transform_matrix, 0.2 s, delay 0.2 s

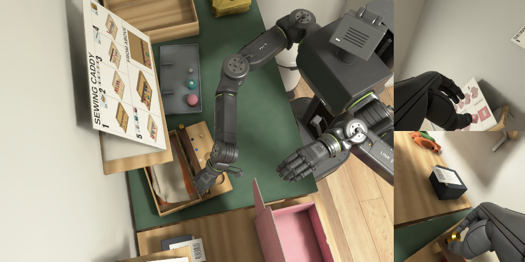R 654 108 100, 5 3 -100, 97 24 5, 6, tips 13 26 104, 13 53 105, 6 38 52, -9 36 47, -18 35 42. L 492 242 490, 84 4 -54, -54 -3 -84, 26, tips 13 -20 104, 18 -59 105, 4 -59 105, -11 -60 102, -23 -61 92. Base. Camera 776 379 1458, -14 -33 -93, -87 49 -4
right matrix: -0.242 0.969 0.047 0.654 0.970 0.241 0.026 0.108 0.014 0.052 -0.999 0.100; gripper: 0.006; thumb: 0.013 0.026 0.104; index: 0.013 0.053 0.105; middle: 0.006 0.038 0.052; ring: -0.009 0.036 0.047; little: -0.018 0.035 0.042
left matrix: 0.049 -0.543 0.838 0.492 -0.999 -0.030 0.039 0.242 0.004 -0.839 -0.544 0.490; gripper: 0.026; thumb: 0.013 -0.020 0.104; index: 0.018 -0.059 0.105; middle: 0.004 -0.059 0.105; ring: -0.011 -0.060 0.102; little: -0.023 -0.061 0.092
base: 0.000 0.000 0.000

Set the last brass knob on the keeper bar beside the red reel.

right matrix: -0.242 0.969 0.047 0.653 0.970 0.241 0.026 0.108 0.014 0.052 -0.999 0.094; gripper: 0.000; thumb: 0.013 0.035 0.102; index: 0.014 0.045 0.102; middle: 0.005 0.038 0.052; little: -0.018 0.035 0.043
left matrix: 0.049 -0.542 0.839 0.492 -0.999 -0.028 0.040 0.242 0.002 -0.840 -0.543 0.490; index: 0.018 -0.058 0.105; ring: -0.011 -0.059 0.102
